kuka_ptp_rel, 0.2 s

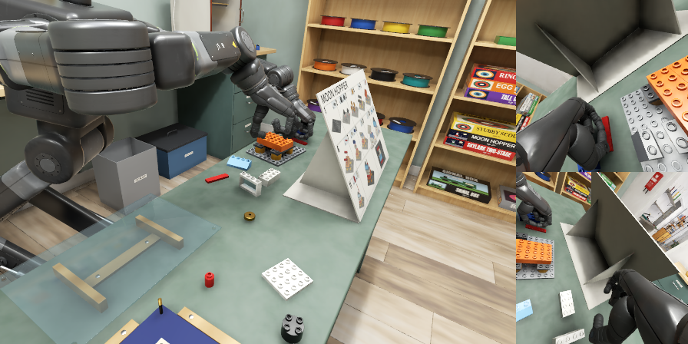R joints 107 42 -94 114 62 -71 67, 532 -101 897, 1 -1 -100, 98 20 0, 24, tips 17 19 106, 16 74 108, 6 43 74, -10 40 66, -22 39 59. L joints 85 45 -85 82 71 -48 17, 642 227 770, 0 0 -100, -91 41 0, 0, tips 17 -39 106, 19 -51 108, 7 -44 68, -10 -41 61, -22 -40 55. Torso joints 190. Base. Camera 492 -760 1173, 1 87 -49, 100 3 8

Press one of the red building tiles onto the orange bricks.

R: GRIP(24.4)
L: PTP_REL {A1 -0.94, A2 -0.32, A3 -0.05, A4 -0.69, A5 -0.46, A6 0.90, A7 -0.17}
